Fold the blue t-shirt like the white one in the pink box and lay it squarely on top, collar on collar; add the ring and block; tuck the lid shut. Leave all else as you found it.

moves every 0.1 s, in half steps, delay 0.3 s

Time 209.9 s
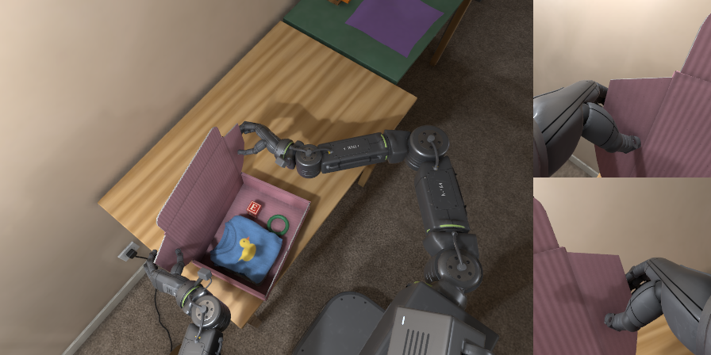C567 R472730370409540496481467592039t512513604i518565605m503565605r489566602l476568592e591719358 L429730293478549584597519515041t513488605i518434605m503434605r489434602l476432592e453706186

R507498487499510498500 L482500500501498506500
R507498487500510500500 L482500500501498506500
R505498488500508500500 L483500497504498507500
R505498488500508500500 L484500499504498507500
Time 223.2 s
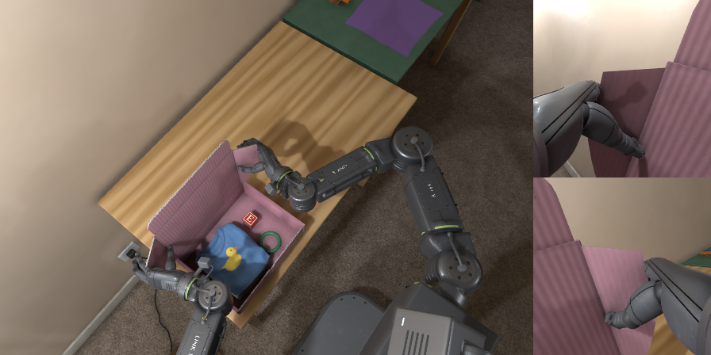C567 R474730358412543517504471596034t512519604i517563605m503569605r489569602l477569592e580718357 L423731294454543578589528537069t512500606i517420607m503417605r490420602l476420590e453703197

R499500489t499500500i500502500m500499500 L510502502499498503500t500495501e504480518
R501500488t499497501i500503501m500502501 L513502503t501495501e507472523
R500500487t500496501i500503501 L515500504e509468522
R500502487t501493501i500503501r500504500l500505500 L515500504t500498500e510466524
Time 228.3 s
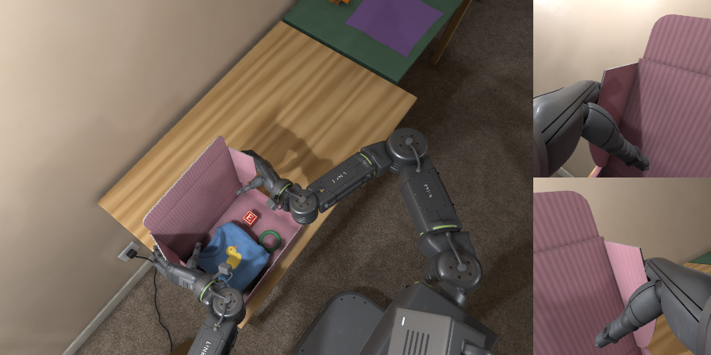C567 R472730347410543510497471596080t513490603i518592603m503589605r489590602l476588586e577719356 L438731298472544585594529516080t512511603i518409603m503410605r489410602l477412586e453703194

Ri499493502 Li500507502
Ri499493502 Li500506502
Li500505501
Ri500497501 Li500505501
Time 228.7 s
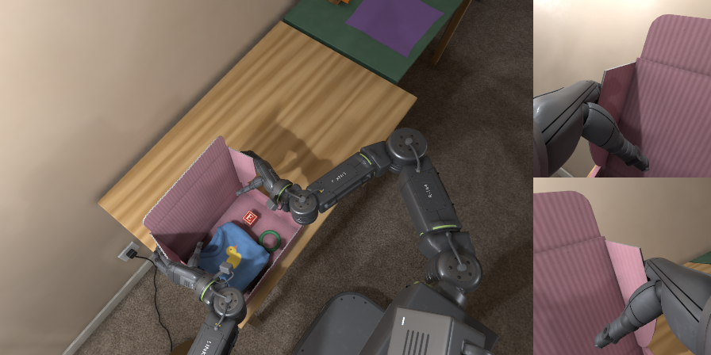C567 R472730347410543510496471596080t513490603i517584605m503589605r489590602l476588586e577719356 L438731298472544585594529516080t512511603i517415605m503410605r489410602l477412586e453703194

Li500505501
Ri501499500 Li500505501
Ri501500500 Li500505501
Li500506501
Ri500501500
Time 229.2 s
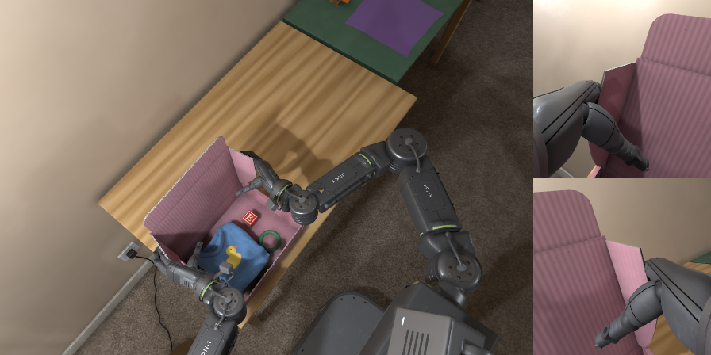C567 R472731347410543510496471596080t513490603i518581606m503589605r489590602l476588586e577719356 L438731298472544585594529517080t512511603i517416605m503410605r489410602l477412586e453703194

Li500506501
Li500507502
Ri500501500 Li500508502
Ri500501499
hold
Ri500501499 Li500506501
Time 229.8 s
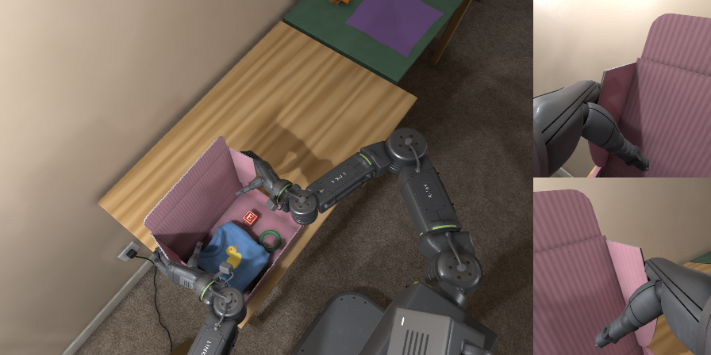C567 R472731347410543510496471596080t513490603i518582606m503589605r489590602l476588586e577719356 L438731298472544585594529517080t512511603i517417606m503410605r489410602l477412586e453703194

Ri500500501 Li500505501
Ri500498501
Ri500498500 Li500504501
Ri500498500 Li500503500
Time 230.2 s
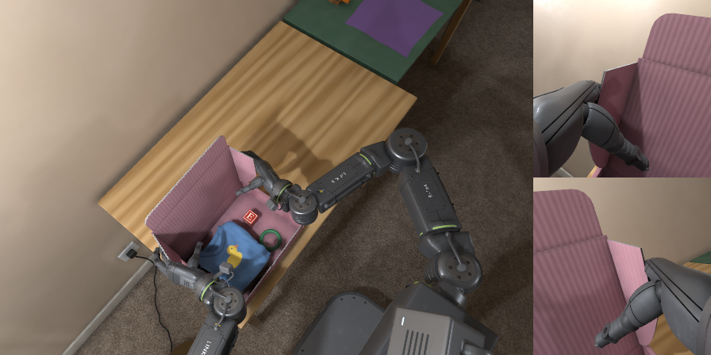C567 R472731347410543510496471596080t513490603i517584605m503589605r489590602l476588586e577719356 L438731298472544585594529517080t512511603i517419606m503410605r489410602l477412586e453703194

R501500497i500500499
R501500502i501502499 L497500499500502500500i501502500
R504500507i501503499 L491500496e498510487
R504500513500498500500i501505498 L488500490i500503501e498518483
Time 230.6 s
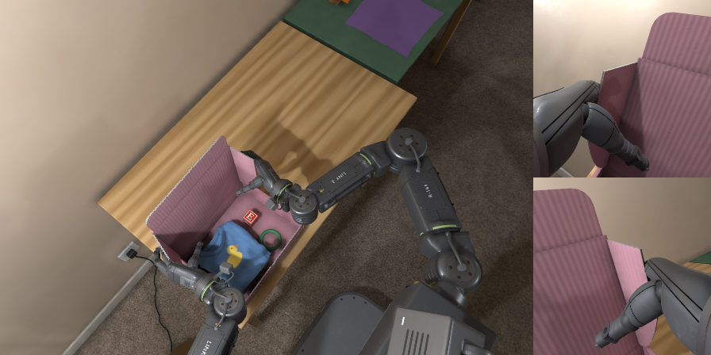C567 R472730347410543510497471596080t513490603i517583606m503589605r489590602l476588586e577719356 L438731298472544585594529517080t512511603i517419606m503410605r489410602l477412586e453703194

R507500514i500506498 L487500488500502500500e498520479
R510500515500498500500i500507497 L489500487e499516480
R511498513502498499500t500502501i500505498m500498500r500497500l500498501 L489498487500502500500t500499501m500501500r500501500l500501500
R510498511500496500500 L491498487500502500500t500496501i500498500r500506500l500504502
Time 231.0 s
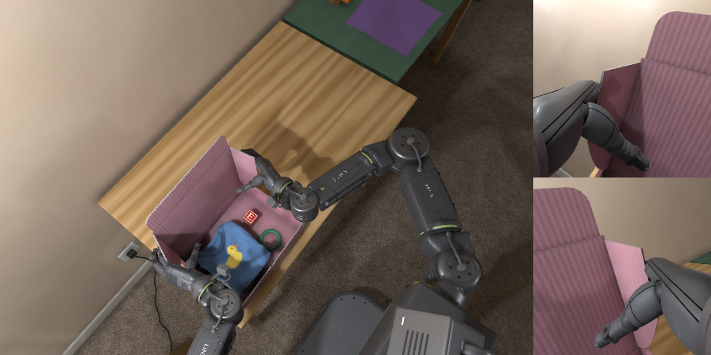C567 R473731349410543509496471596080t513490603i518584606m503589605r489590602l476588586e579719357 L436731297473544586595528515080t512511603i518421607m503410605r489410602l477412586e453706192

R512498510499494498500t500504501i500504499m500499500r500499500l500499500 L493498486499504498500t500492502i500499499m500502500r500508500l500505503
R515498508497490499500t500502501i500502500r500496500l500497502 L496498484499506498500t500490503i500501500m500503501
R517496507496490497500t500506502i500498501m500499500r500495500l500496502 L498496483499506498500i500501500
R519496506496490497500t500511502i500494502m500497500r500495500 L500496482498506496500m500501500
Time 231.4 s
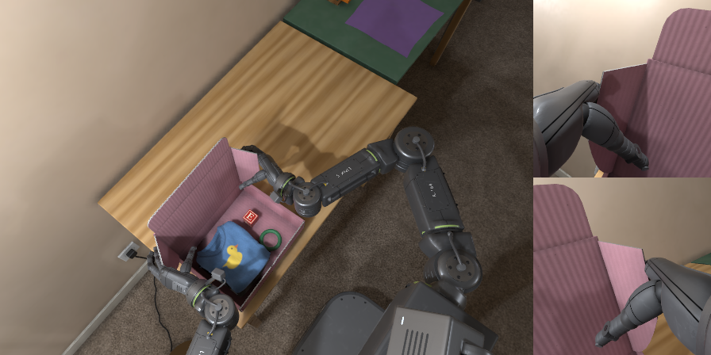C567 R474731351410544506492472596080t513492604i518587605m503588605r489588602l476586586e583719357 L434731294475544586595528513076t512506605i518421607m503412605r489417602l477416588e453707188

R520496504496490497500t500515502i500492502m500496500 L500496482498506496500t500496501i500502500m500503500r500501500l500501501
R522496500496490497500t500513502i500493502m500495501r500498500l500499501 L504496480498506496500
R523494497496490497500t500510501i500494501m500496500r500498500 L505496479498506496500i500502500m500502500r500503500l500502501
R525494496497490499500t500504500r500498500l500498501 L510496479498506496500t500508498i500494498m500499499r500501500l500499500
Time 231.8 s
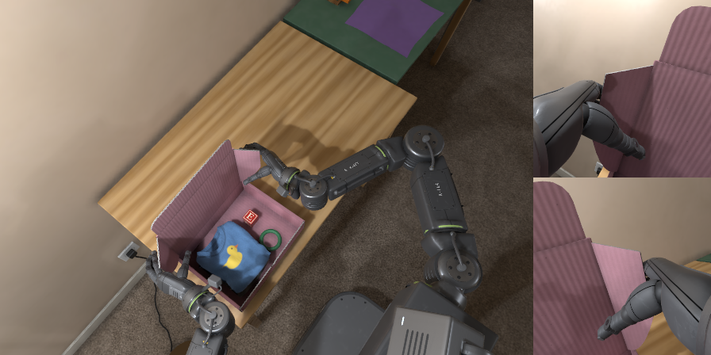C567 R477731352411545500487474596068t513502606i518582606m503585605r489583602l476582589e589718358 L434731292479545587596526510068t513499606i517422607m503414606r489418602l477418589e454707183

R527494496497488499500t500503500i500497500m500498500r500498500 L509496478498506496500t500505498i500498498m500504499r500503500l500502501
R530496492498488496500t500501499r500498500e536488500 L512496479498506496500t500503498i500500499r500504500l500504501
R529494490496490497500t500504499i500498499m500498500r500498500l500499500 L513494478498506496500t500499499i500504500m500505500l500503501
R522496491496492497500t500485498i500507498m500498500r500497500l501497501 L512494483499506498500t500497499m500505500
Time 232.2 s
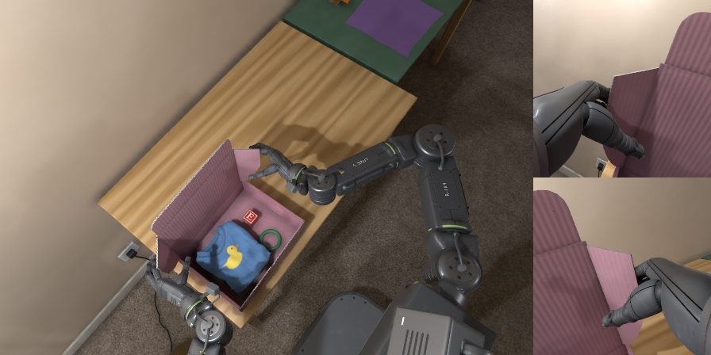C567 R481730352412546493480476595054t513512607i517575607m503581606r489580602l476580590e596717358 L435730288483547587597524506071t512502605i517420605m503416605r489421602l477419590e455707178

R513498496t500488498i500510498m500496500r500497500 Lt500499500i500501500m500501500
R505500497500498500500 Lt500494501i500503500m500502500
Lt500499500i501500500m500501500
Rt500498499i500499500m500500499 Lt500494500i500502500m500502500
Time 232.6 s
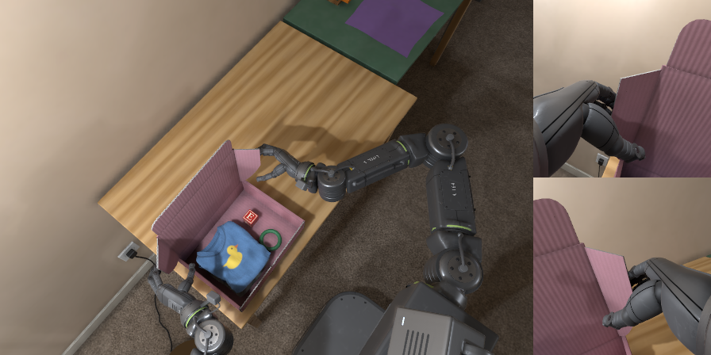C567 R485729350413547487475478594063t513504606i518580606m503578606r490577602l477578590e601716358 L437729285487548587597523502064t513500604i517424605m503422605r490424602l477422591e456707174

Rt500506500i500494501m500498499 Lt500491500i500504500m500503500
Rt500502500i500496500m500499500 Lt500501500i500499500m500501500
R502498499t500501500i500499500 Lt500503500i500498500
Rt500505500i500499500m500498500r500497500l500498501
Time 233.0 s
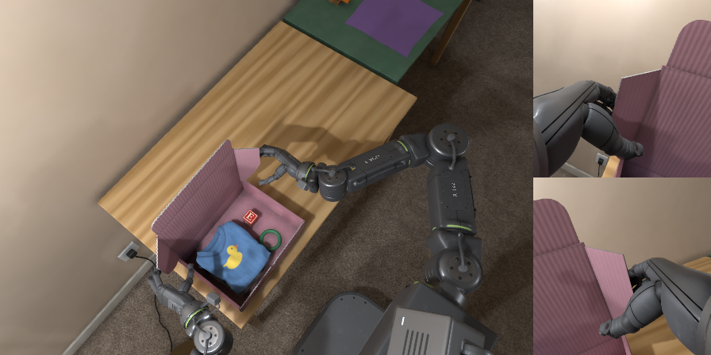C567 R485729350413547487474478594061t513504605i517581606m503575605r490576602l477577591e601716358 L437729285487548587597522502053t513492605i518427605m503425605r490424602l477422591e456707174

R502494499t500505500m500499500r500498500 L499496498
R501486502t500501500i500498500m500501500r500501500l499500500 L496490497
R500480504t500493500i500501500m500505500r500505500l500504498 L493486499
R498476505t500491500m500506500r500506500l500506498 L493484499
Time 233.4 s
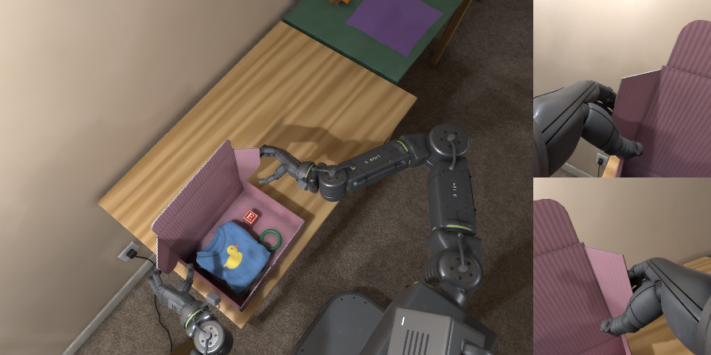C567 R485729350413547487474478594056t513508605i517579606m503574605r490574602l477576591e601716358 L436729285487548587597522502059t513496605i518425605m503424605r490424602l477422591e456707174

R498476505t500492500 L493482499
R498474505t500494500i500502500m500504500r500504500l499506498 L493482499
R500476504t500494500i500504500m500505500r500505500l499506497 L493482499
R500476504 L493482499
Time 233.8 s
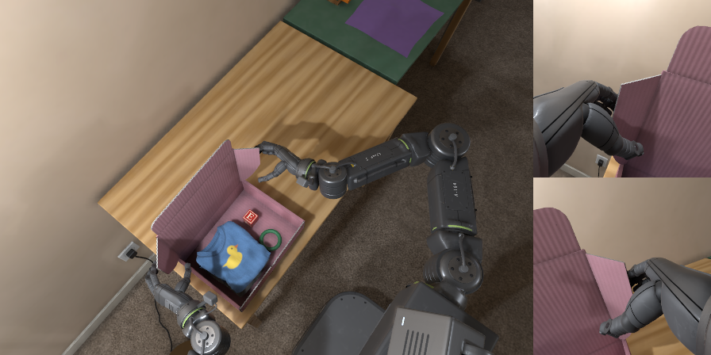C567 R485725352413547487474478594069t513499605i517581606m503580605r490580602l477580590e601715358 L435727285487548587597522502059t513496605i518425605m503424605r490424602l477422591e456706173

R500476504t500496499i500504499m500505500r500505500l500504498 L491484500
R500476504 L491482500
R498476505t500496499i500504499m500504500r500505500l500503499 L493482499
R498476505r500503500 L493482499
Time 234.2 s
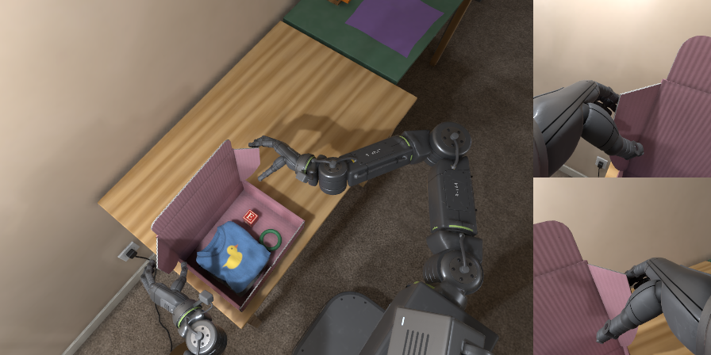C567 R485721353413547487474478594079t513493604i518585605m503585605r489585602l476585587e601713358 L433724286487548587597522502059t513496605i518425605m503424605r490424602l477422591e457705173

R499478503 L496486500
L497492499
hold
hold
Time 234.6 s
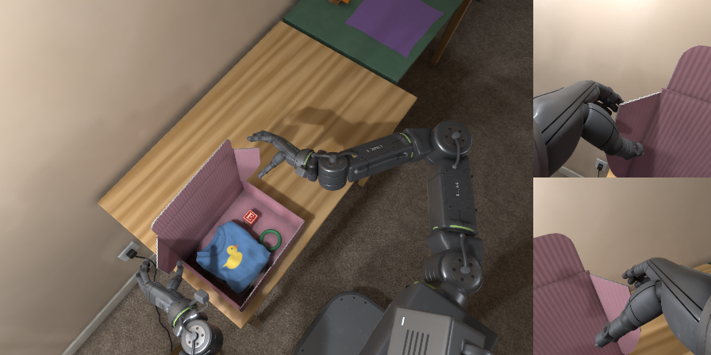C567 R484717354413547487474478594080t513490603i518589604m503589605r489590602l477586587e600712358 L432721286487548587597522502059t513496605i518425605m503424605r490424602l477422591e457704173

L502498499
hold
R503484496507498496500
R507456492517494494500e501472497
R508432485526490489500
R506422481532488488500
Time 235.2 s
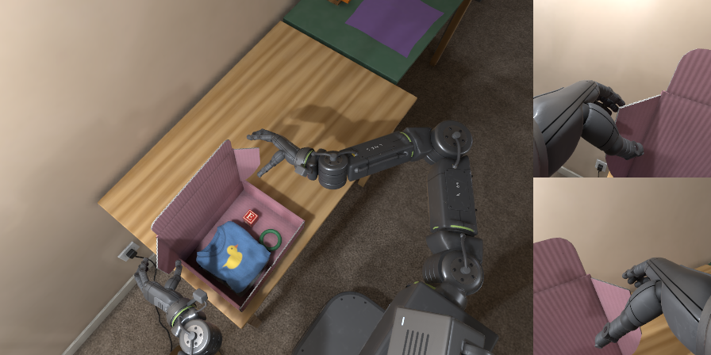C567 R484716354413549488474476593080t513490603i518589604m503589605r489590602l477586587e600711358 L431721286487548587597522502059t513496605i518425605m503424605r490424602l477422591e457704173

R503424479532486488500
R497430481532486488500
R495438480532486488500
R492448479532488488500
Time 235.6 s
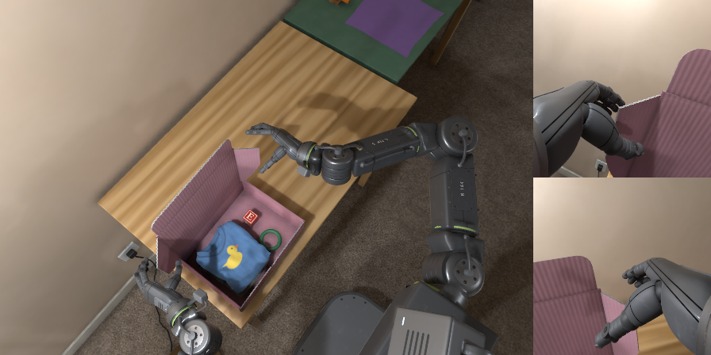C567 R485704351417556491466463586080t513490603i518589604m503589605r489590602l477586587e600704357 L432721286487548587597522502059t513496605i518425605m503424605r490424602l477422591e457704173

R488460477532488488500
R487470478532488488500e481470494
R483482475532486488500
R478490473534486488500
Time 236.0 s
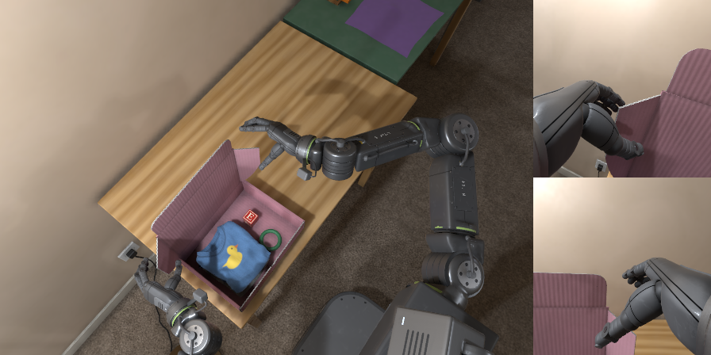C567 R483694347423564497455449573080t513490603i518589604m503589605r489590602l477586587e597699356 L432721286487548587597522502059t513496605i518425605m503424605r490424602l477422591e457704173

R467496470534486488500
R456498466532486488500
R450500462532486488500
R447500461532488488500
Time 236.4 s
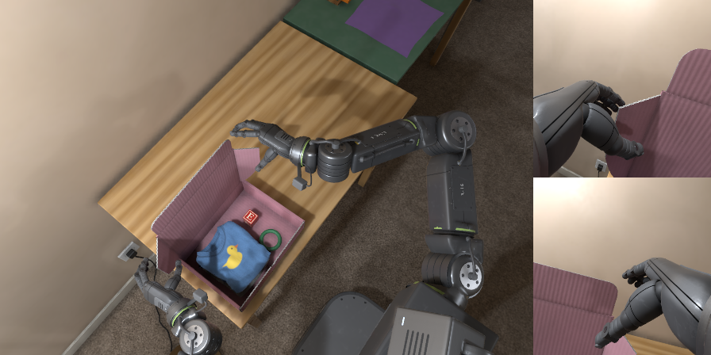C567 R479693343428569504446440558080t513490603i518589604m503589605r489590602l477586587e593694355 L432721286487548587597522502059t513496605i518425605m503424605r490424602l477422591e457704173

R448500463534488488500e443472484
R454500467534488488500e451472482
R463500471527488491500
R473504478
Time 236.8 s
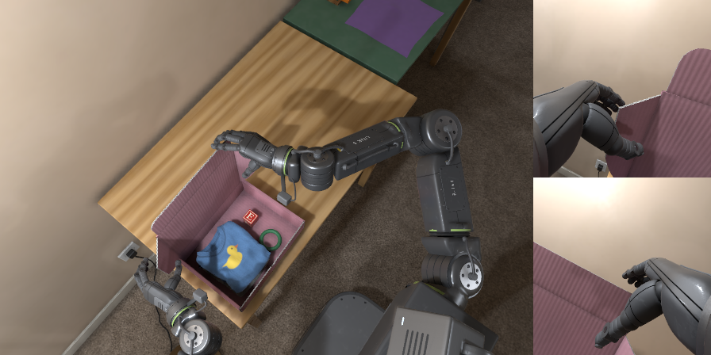C567 R470693337433573513436434541080t513490603i518589604m503589605r489590602l477586587e582690353 L431721286487548587597522502059t513496605i518425605m503424605r490424602l477422591e457704173

R480508483
R485512487
R487516488
R492518488
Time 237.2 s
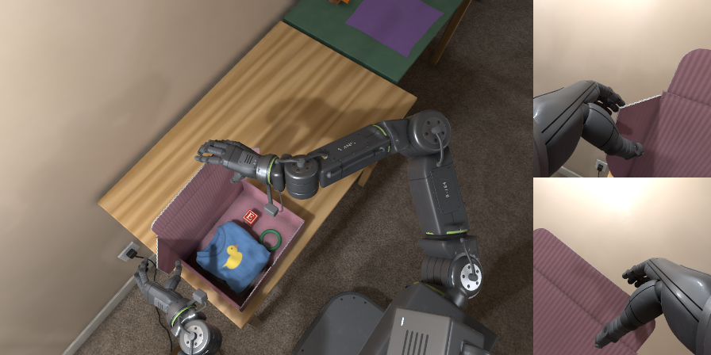C567 R464694333435574518432433529080t513490603i518589604m503589605r489590602l477586587e576688351 L431721286487548587597522502059t513496605i518425605m503424605r490424602l477422591e457704173

R496514491
hold
hold
R502500499
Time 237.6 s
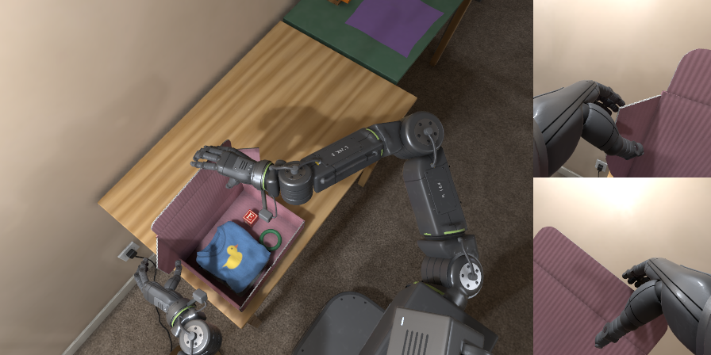C567 R461697331435574518432433529080t513490603i518589604m503589605r489590602l477586587e574689351 L431721286487548587597522502059t513496605i518425605m503424605r490424602l477422591e457704173

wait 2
R504502500
R504506498
R505508497
R509508496
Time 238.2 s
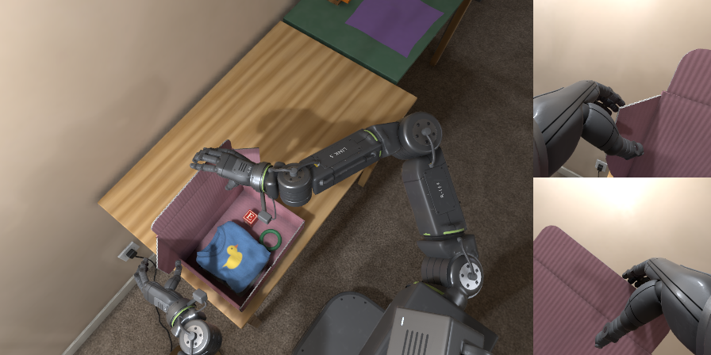C567 R461698331435574518432433529080t513490603i518589604m503589605r489590602l477586587e573689351 L431721286487548587597522502059t513496605i518425605m503424605r490424602l477422591e457704173

R514506493
R517506489
R521506485
R527506482e512494501
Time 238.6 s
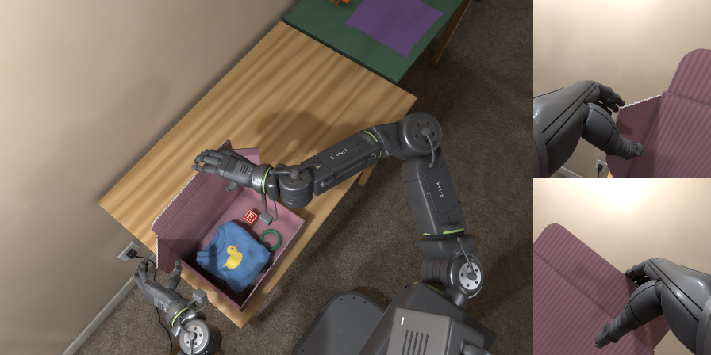C567 R462699330435574518432433529080t513490603i518590604m503589605r489590602l477586587e574690351 L431721286487548587597522502059t513496605i518425605m503424605r490424602l477422591e457704173

R530508480
R530510479i500497501
R526514480
R525518483i500495502
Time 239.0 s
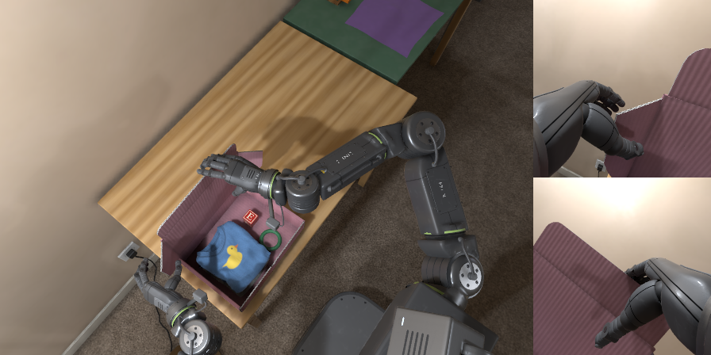C567 R467700327435574518432433529080t513490603i518591603m503589605r489590602l477586587e576690352 L431721286487548587597522502059t513496605i518425605m503424605r490424602l477422591e457704173

R521520485
R520522486i500493503
R517522489
R515522490i500494502
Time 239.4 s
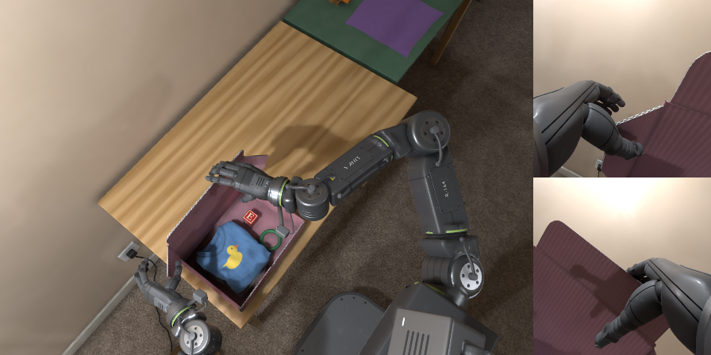C567 R471702324435573518432432529080t513490603i518592603m503589605r489590602l477587586e578691352 L432721286487548587597522502059t513496605i518425605m503424605r490424602l477422591e457704173

R513526491
R510530493
R504528498l500501499
hold
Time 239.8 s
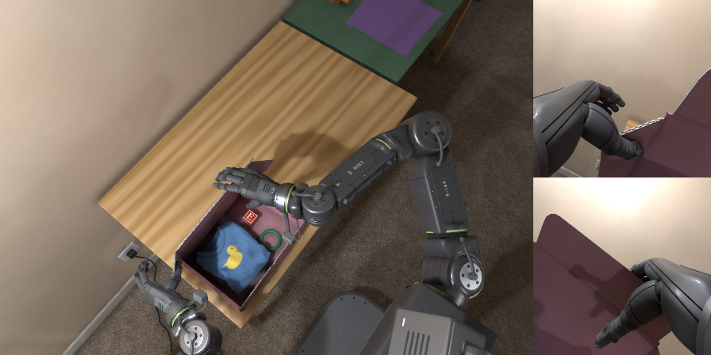C567 R474705322434573519433432529080t513490603i518590604m503589605r489590602l477587586e579692353 L432721285487547587597523502060t512497605i518425605m503424605r490424602l477422591e457704173

Ri499497501 Lt501498500
Rl499502499
Ri499499500 Lt501497500
R502504499500500500500i500499500l498503498
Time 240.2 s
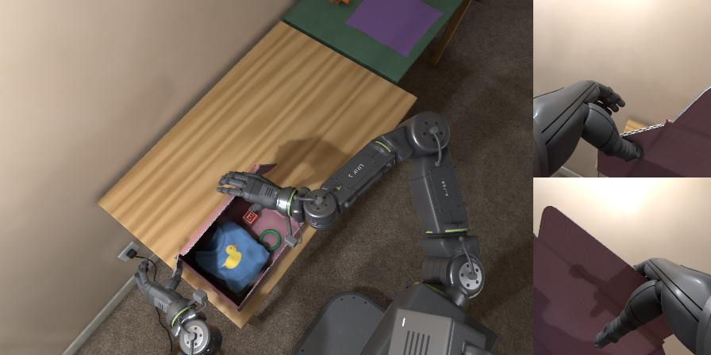C567 R474708321435574519432433529080t513490603i518587605m503589605r489590602l477586586e579694353 L431721286487548587597522502062t512499604i518425605m503424605r490424602l477422591e457704173

R500504500501500502500 Lt502496500
R496502502506500508500i500501500
R494502505513500516500
R492500506515500521500i500501499e496520506
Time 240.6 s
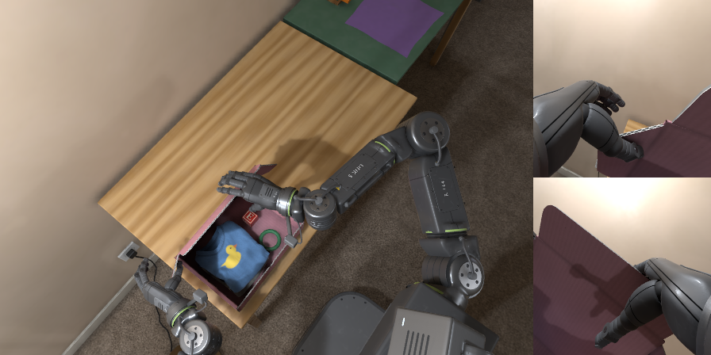C567 R474708321435574519432433529080t513489603i517586605m503589605r489590602l476588586e579694353 L432721286487548587597522502061t512498604i518425605m503424605r490424602l477422591e457704173

R490500507516500523500e494522505
R490500507517500525500e491524504 Lt502496501
R490500507519500524500l500503498
R490498507519500524500i500502499
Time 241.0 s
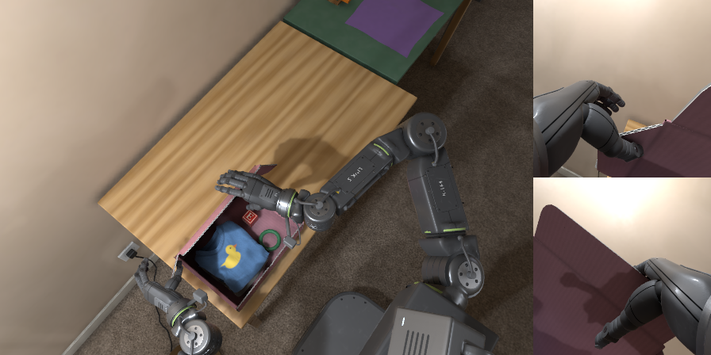C567 R473708323428564525440423523080t513489603i517587605m503589605r489590602l476587586e578696354 L432721286487548587597523502060t512498604i518425605m503424605r490424602l477422591e457704173

R488498508518500522500i501503499
R487496511516500523500l500501500
R487496511519500524500i501503499
R488496508519500524500i500502499
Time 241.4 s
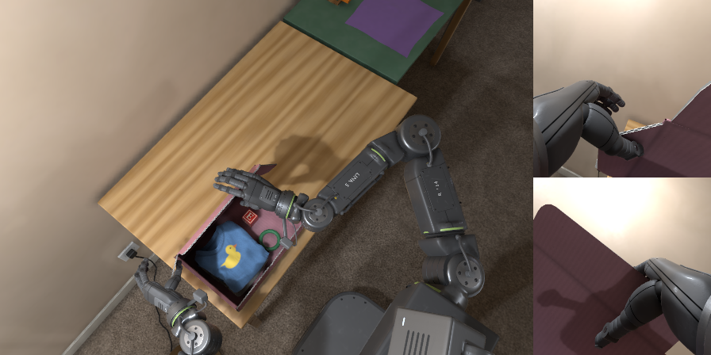C567 R470706324418549532453413513080t513489603i518588605m503589605r489590602l476588585e577701355 L432721286487548587597523502059t513496605i518425605m503424605r490424602l477422591e457704173

R492498506518500522500 Lt501498500
R494500505514498520500
R494502505511498517500e494520501 Lt500499499
R494504505510496515500e496512500
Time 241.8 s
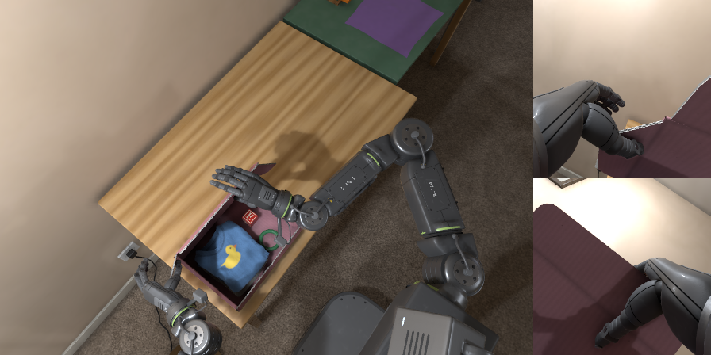C567 R468705326413535536464407504080t513489603i518589604m503589605r489590602l476589585e575706355 L432721286487548587597522502058t513496605i518425605m503424605r490424602l477422591e457704173

R495506503509496513500l500499501e496512500
R495508503511496513500l500498501 Lt500501500
R495510503510496511500l500499501
R496512504507498510500 Lt499501500
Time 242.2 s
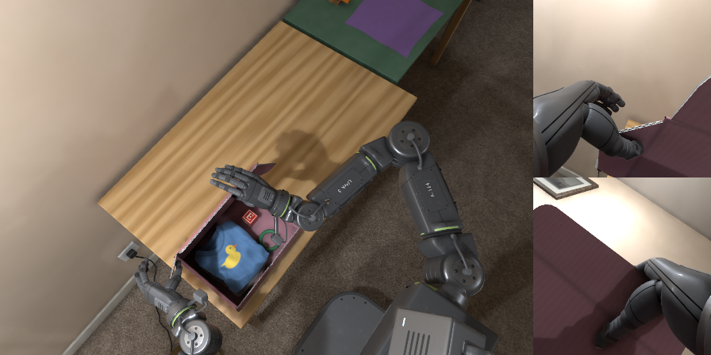C567 R467704326409523535474403497080t513489603i518590604m503589605r489590602l476588585e575708355 L432721285487547587597523502058t513495604i518425605m503424605r490424602l477422591e457704173

R496514504506498508500 Lt499501500
R495518503506498508500
R495522503506498508500t500502501i501499501
R494526505504498509500i501498501
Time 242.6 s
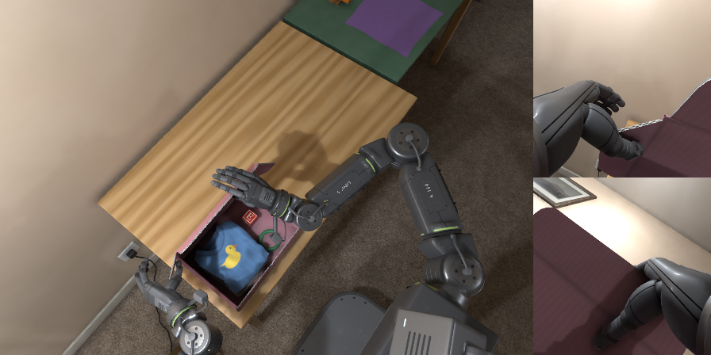C567 R468704326408518535479403493080t513488603i517591604m503589605r489590602l476588585e575710356 L432721285487547587597523502059t513496604i518425605m503424605r490424602l477422591e457704173

R492528506504498507500
R492526506i500496502
R492520506500498504500t500499500i500495502l500497501
Ri500495502l500498501
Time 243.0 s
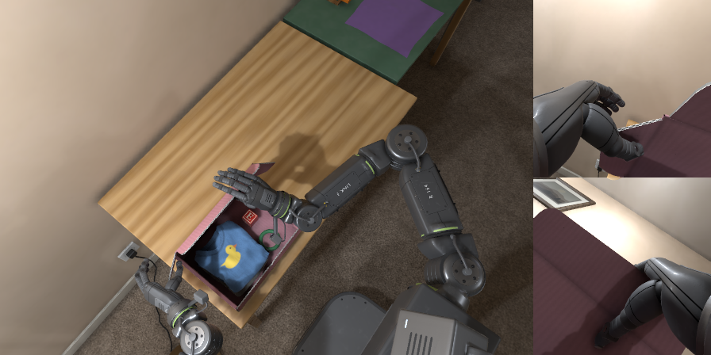C567 R468706326407513535482402489080t513490604i518593603m503589605r489590602l476589585e574712356 L432720285487547587597523502059t513497604i518425605m503424605r490424602l477422591e457704173

Rl500498501
hold
Ri500496501l501498501
hold
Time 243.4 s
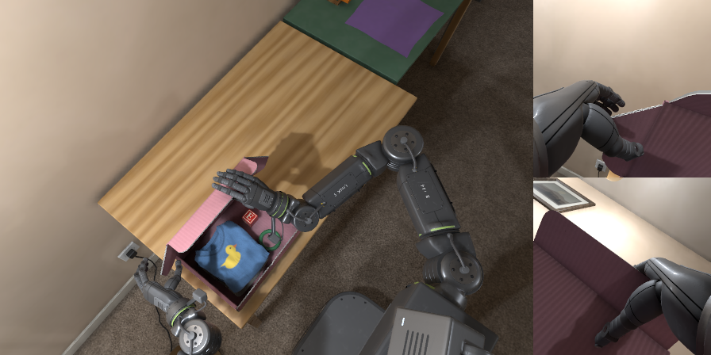C567 R467708326407512534483402489080t513490603i518589604m503589605r489590602l476587586e574714356 L432721286487548587597522502059t513497604i518425605m503424605r490424602l477422591e457704173

R496508502502498504500
R495512503504498504500i500499500
R491516504505498506500i501500500
R490518507504498507500
R490520507504498507500i500501500l500499501
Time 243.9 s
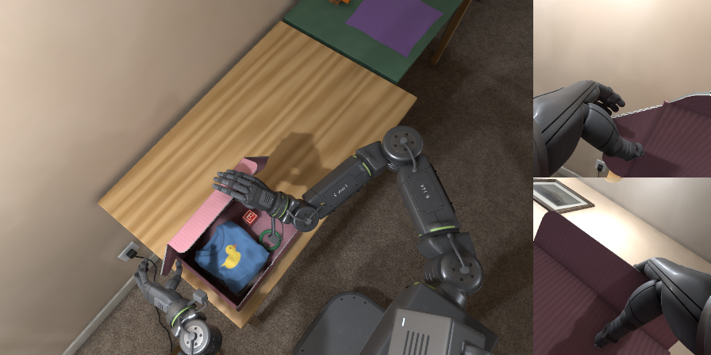C567 R467708326407510534485402488080t513490603i518587605m503589605r489590602l477586587e574715356 L432721286487548587597523502059t513497604i518425605m503424605r490424602l477422591e457704173

R490520507504498507500l500498501
R490518507504498507500
R490518507504498507500i500498500
R490518507504498507500l500498501
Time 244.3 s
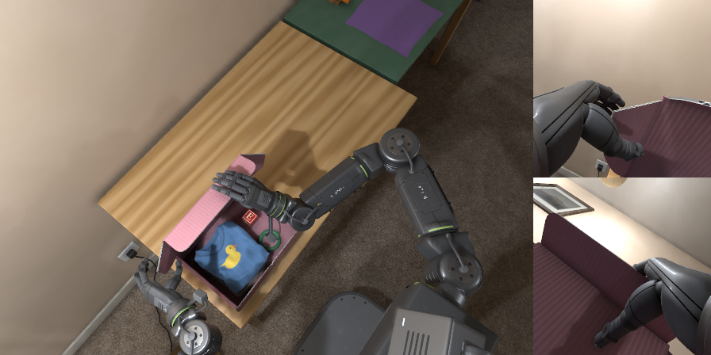C567 R465711327406506533488402485080t513489603i518588604m503589605r489590602l477586587e573717355 L432721286487548587597522502059t513497604i518425605m503424605r490424602l477422591e457704173

R490518507504500507500i500498500
R490518507504500507500
R488520508504500507500i500502500l500498501
R489518510504500509500i500503500
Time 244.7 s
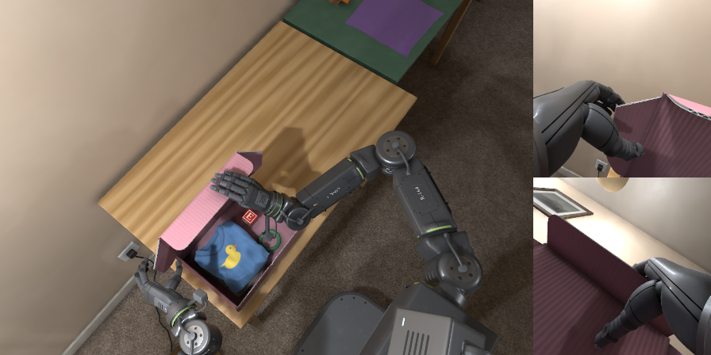C567 R463713329406501533492402483080t513489603i518586604m503589605r489590602l477584588e571719355 L432721286487548587597522502059t513497604i518425605m503424605r490424602l477422591e457704173

R491518509504500509500
R491520509504500507500i500501500
R492520506504500507500e483510493
R490520507504500507500
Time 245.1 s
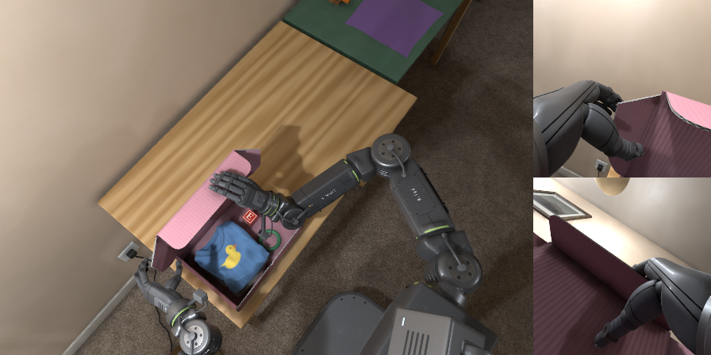C567 R461716330406496533497402480080t513489603i518589604m503589605r489590602l477583588e569722354 L431721286487548587597522502059t513497604i518425605m503424605r490424602l477422591e457704173

R492520506504500507500
R494514505i500499500
R497508504l501499500
hold
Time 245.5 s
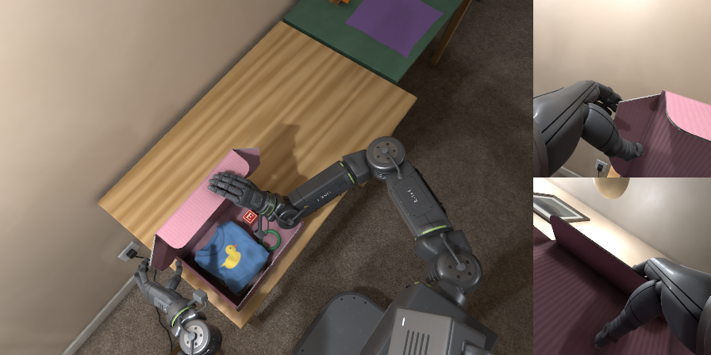C567 R460719331406492533500403478080t513489603i518590604m503589605r489590602l477583588e567724353 L432721286487548587597522502059t513497604i518425605m503424605r490424602l477422591e457704173

hold
R513486491496500500500
R529472481488500499500l500499501
R539462476486500498500
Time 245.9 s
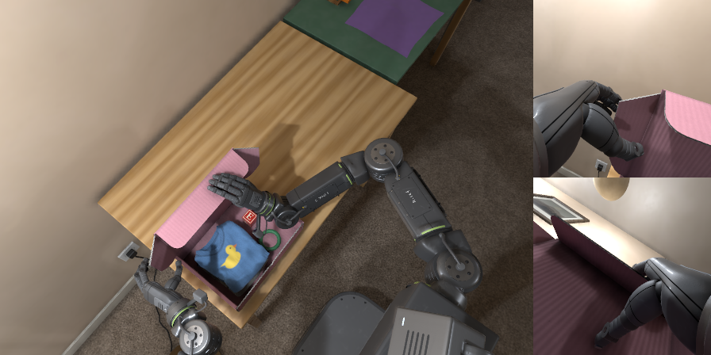C567 R460720331406492533501403477080t513489603i518589604m503589605r489590602l478582588e566724353 L432721286487548587597522502059t513497604i518425605m503424605r490424602l477422591e457704173

R542462477486500498500
R539464480486498498500
R538470483486498498500e526504507
R536476487486498498500e522510504
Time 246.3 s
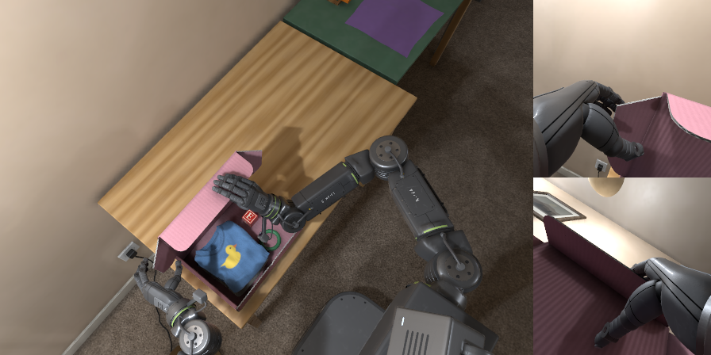C567 R465714328406496533499401485080t513489603i518589604m503589605r489590602l478582589e570723354 L431721286487548587597522502059t513497604i518425605m503424605r490424602l477422591e457704173

R533484490484500499500l500501499
R531488496477500498500l499504498e517512503
R531492500469500495500l499506497e521522503
R535496507463498494500l499505498e526518503
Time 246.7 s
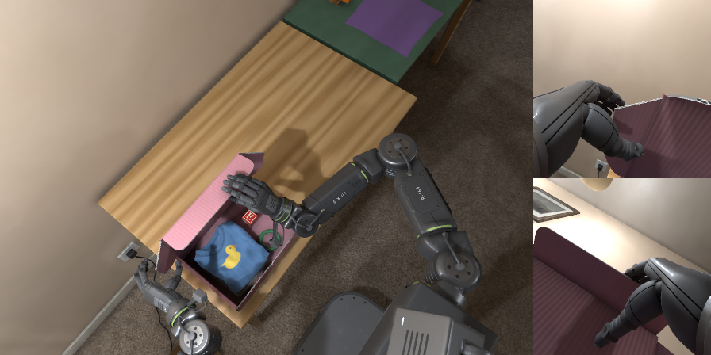C567 R471710325406500533498400494080t513489603i518589604m503589605r489590602l478581589e575724356 L431721286487548587597522502059t513497604i518425605m503424605r490424602l477422591e457704173

R538498513461498493500e530520503
R540498518461498493500e534520501
R539498521462500492500
R541498524462500492500
